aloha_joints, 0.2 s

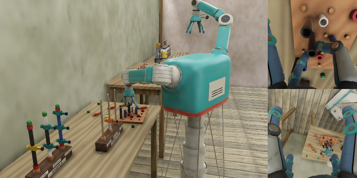R joints -2 144 17 67 141 -115 -91, 317 -479 615, 0 0 -100, 0 100 0, 126, tips 0 -73 123, 72 0 123, 0 72 123, -72 0 123. L joints 83 8 -84 40 -90 75 -49, 556 26 90, 0 0 -100, -11 -99 0, 18, tips 0 16 123, 94 0 111, 0 -16 123, -96 0 109. Torso joints 431. Base. Camera -718 1252 728, 68 -68 -28, -71 -70 -2
[1.443, 0.137, -1.468, 0.691, -1.564, 1.308, -0.850, 0.14, 0.000, 0.016, 0.123, 0.094, 0.000, 0.111, 0.000, -0.016, 0.123, -0.096, 0.000, 0.109, -0.028, 2.522, 0.302, 1.167, 2.460, -2.015, -1.585, 1.00, 0.000, -0.073, 0.123, 0.072, 0.000, 0.123, 0.000, 0.072, 0.123, -0.072, 0.000, 0.123, 0.431, 0.000, 0.000, 0.000]

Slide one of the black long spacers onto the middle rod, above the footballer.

[1.445, 0.133, -1.467, 0.687, -1.563, 1.309, -0.850, 0.00, 0.000, 0.012, 0.123, 0.096, 0.000, 0.108, 0.000, -0.011, 0.123, -0.096, 0.000, 0.109, -0.023, 2.518, 0.300, 1.172, 2.457, -2.015, -1.584, 1.00, 0.000, -0.073, 0.123, 0.072, 0.000, 0.123, 0.000, 0.072, 0.123, -0.072, 0.000, 0.123, 0.431, 0.000, 0.000, 0.000]
